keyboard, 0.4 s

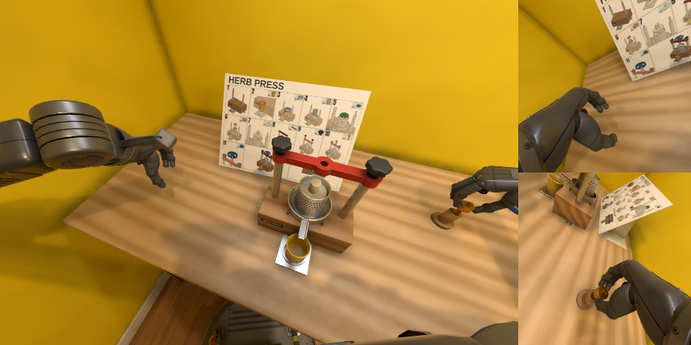R 530 399 238, 0 100 0, -81 0 59, 21, tips 15 28 124, 24 65 125, 6 64 125, -10 40 63, -21 39 57. L -234 345 297, -1 100 0, 8 0 -100, 52, tips 15 -13 125, 24 -80 126, 7 -80 125, -10 -40 66, -22 -40 60. Base. Head -5 45. Camera 489, 0 76 65, 100 0 0

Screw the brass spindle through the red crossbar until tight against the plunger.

R> r21 x15 thumb 0 0 1 ring 0 0 -4 little 0 0 -2
